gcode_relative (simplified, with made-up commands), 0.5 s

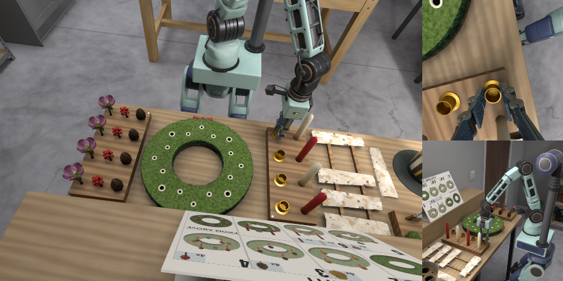R 315 239 31, 0 0 -100, -100 -1 0, 29. Base. Camera 853 7 716, -56 0 -83, -11 99 7

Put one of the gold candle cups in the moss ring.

G91 G1 X-0.3 Y0.5 Z17.2 A0.0 B0.0 C0.0 S22.9
